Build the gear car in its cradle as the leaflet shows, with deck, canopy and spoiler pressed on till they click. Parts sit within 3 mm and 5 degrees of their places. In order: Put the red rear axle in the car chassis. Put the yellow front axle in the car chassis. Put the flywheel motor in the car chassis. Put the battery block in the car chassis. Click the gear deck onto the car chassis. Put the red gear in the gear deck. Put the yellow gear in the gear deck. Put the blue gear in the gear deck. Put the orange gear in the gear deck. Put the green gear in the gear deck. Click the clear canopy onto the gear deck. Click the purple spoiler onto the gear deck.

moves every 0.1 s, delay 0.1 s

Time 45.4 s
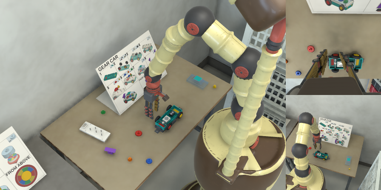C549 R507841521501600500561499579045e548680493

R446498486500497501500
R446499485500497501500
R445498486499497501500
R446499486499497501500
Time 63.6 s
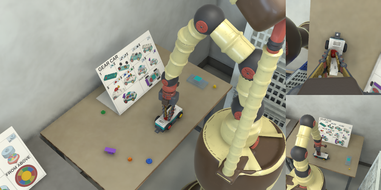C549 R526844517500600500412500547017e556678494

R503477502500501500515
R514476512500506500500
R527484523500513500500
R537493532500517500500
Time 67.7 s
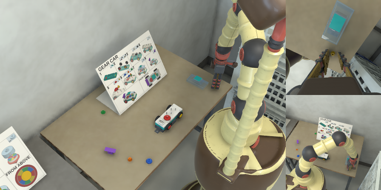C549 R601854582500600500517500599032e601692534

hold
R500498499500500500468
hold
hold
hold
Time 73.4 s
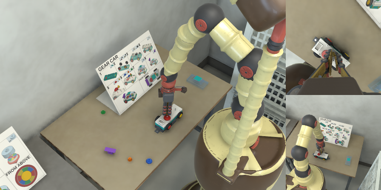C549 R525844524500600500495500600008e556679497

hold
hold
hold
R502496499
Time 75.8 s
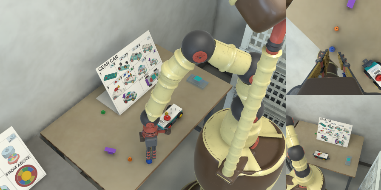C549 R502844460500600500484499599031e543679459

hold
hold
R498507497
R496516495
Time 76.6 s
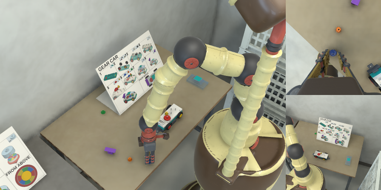C549 R500852458500600500484500599031e537685458

R502506500
hold
hold
R501498500500500500468
hold
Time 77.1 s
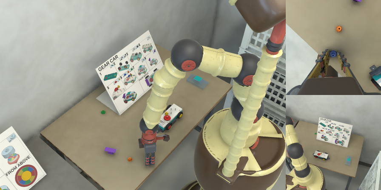C549 R500855458499600500484500599031e534687458

R501499500
hold
hold
hold
hold
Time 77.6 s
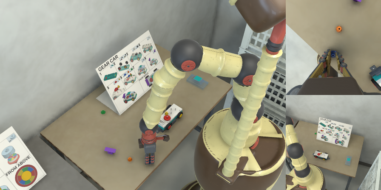C549 R500856458500600500484500599014e534687458

hold
hold
hold
R501497500
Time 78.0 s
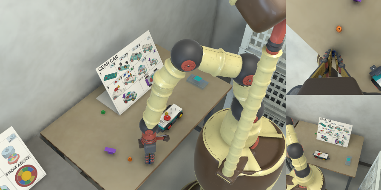C549 R500856458500600500484500599009e534687458

R501489500
R502480501500499500500
R503467505500497500500
R506459512500495500500
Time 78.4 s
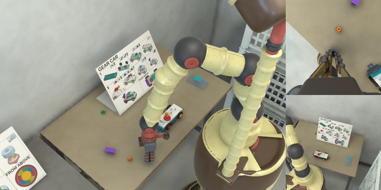C549 R500852458500600500483500599009e537685458

R511460525500494500500
R519469538500493499500
R522481548500493499500
R524491552500493499500
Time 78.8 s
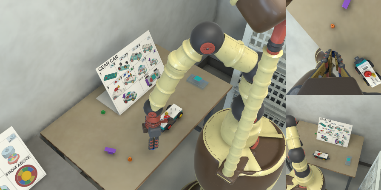C549 R505837467499600500475500597009e550674464

R525497553501492500500
R525499552501492500500
R525499552502492500500
R525499553502492499500
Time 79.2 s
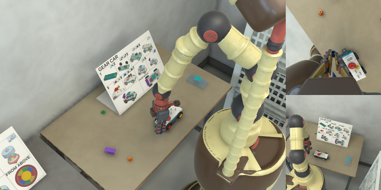C549 R515835491499600498464501593009e557671475

R525499553502492499500
R525500553501492500500
R524501550501493500500
R522503546501494499500
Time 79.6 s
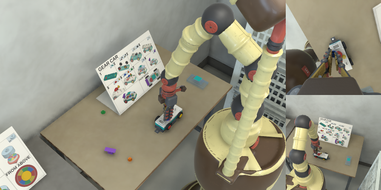C549 R525836512499600499453501589009e561672485

R517506533502495499500
R511508519
R505506508
hold
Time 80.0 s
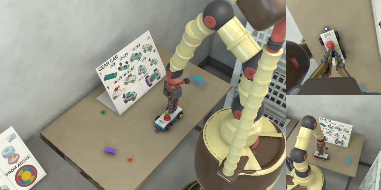C549 R531838524500600500449500586009e563674494

hold
hold
hold
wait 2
R502499501
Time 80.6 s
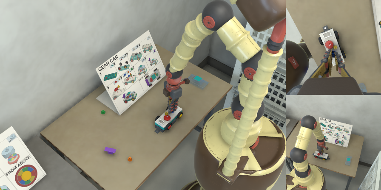C549 R531839524500600500449500586009e563674494

hold
hold
hold
R501501500
R501504500
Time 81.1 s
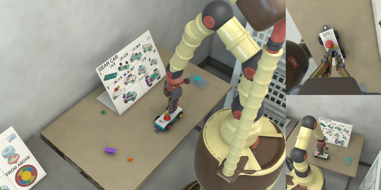C549 R531839524500600500449500586009e563675495

R501506500
R501506500
R501505500
R501505500
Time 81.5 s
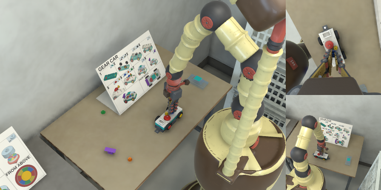C549 R531841524500600500449500586009e561676496

R501504500500497500500
R501503500500493500500
R501502500500491500500
R502501500500491501500
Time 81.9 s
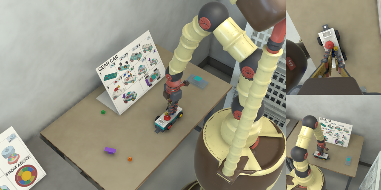C549 R531844524500600500445500584009e560678497

R502501500500491501500
R502500500500491500500
R501500500
R501500500500498500500
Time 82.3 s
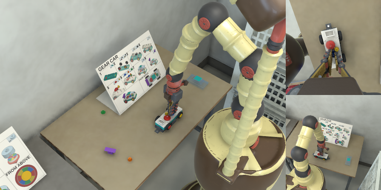C549 R531844524500600500435500576009e560678497

hold
hold
R501500500500500500510
R501500500500500500508
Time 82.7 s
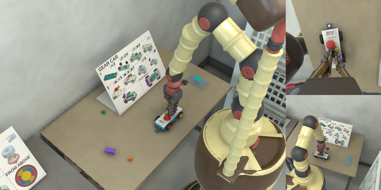C549 R531844524500600500433500575009e560678497

hold
hold
hold
hold
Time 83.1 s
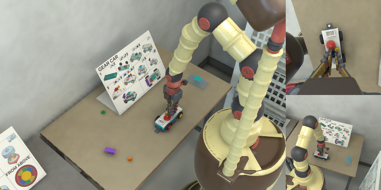C549 R531845524500600500433500574012e560678498

R502497500
R502487500
R500476498500501500515
R493476490500508500500
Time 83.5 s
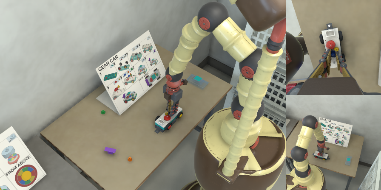C549 R531843524500600500433500575017e561677497

R485485480500515500500
R479494474500519500500
R477497472499520500500
R478498472499520500500
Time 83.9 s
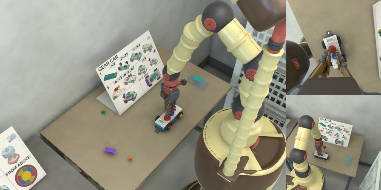C549 R526836518500600501447499585021e561673490

R479498472499520500500
R479499472500520500500
R479499472500521501500
R478499472499521501500
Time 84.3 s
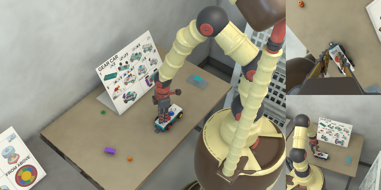C549 R516836507501600501473499596032e556673484

R478498473499520501500
R478498473499520501500
R478499472499520501500
R479499472499520500500
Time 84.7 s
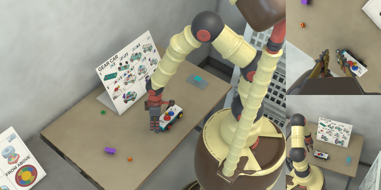C549 R507836495500600501502499600032e552674478

R478499473499520500500
R478499473499520500500
R479499472500520501500
R479499472500520501500
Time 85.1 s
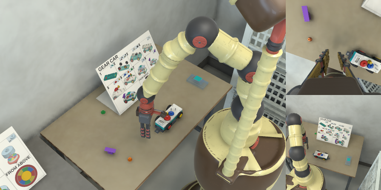C549 R498836486500600500526500597032e546676472

R479500472499520501500
R478502473499520500500
R478503474499520500500
R480507474500520501500
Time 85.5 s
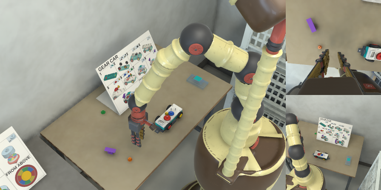C549 R489837474500600501552500585032e541678466

R482510475500519501500
R487513481499515501500
R492514489499511501500
R497509497499506501500
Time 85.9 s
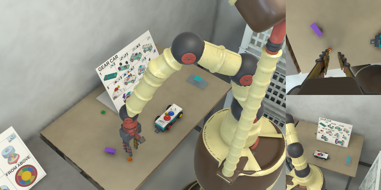C549 R480841464500600501574499568032e534683461

hold
hold
hold
R500500498500506500500
